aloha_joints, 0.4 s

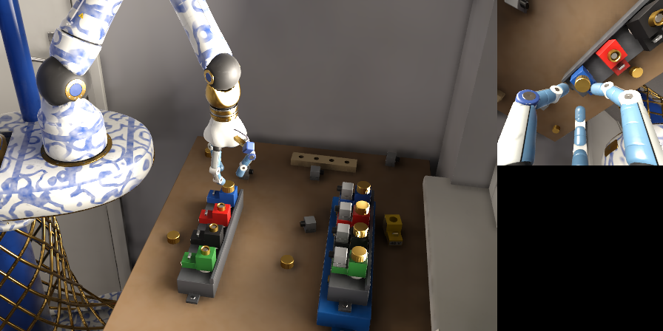R joints -33 32 -58 129 45 41 126, 395 -95 943, 1 1 -100, -100 4 -1, 40, tips 0 -28 147, 24 14 146, -24 14 147. Torso joints 586. Base. Camera 301 -1218 1758, 10 81 -58, 99 -13 0
[-0.581, 0.559, -1.011, 2.259, 0.780, 0.710, 2.195, 0.28, 0.000, -0.028, 0.147, 0.024, 0.014, 0.146, -0.024, 0.014, 0.147, 0.586, 0.000, 0.000, 0.000]

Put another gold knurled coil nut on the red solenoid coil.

[-0.609, 0.454, -0.859, 2.305, 0.630, 0.614, 1.761, 0.28, 0.000, -0.028, 0.147, 0.024, 0.014, 0.146, -0.024, 0.014, 0.146, 0.586, 0.000, 0.000, 0.000]
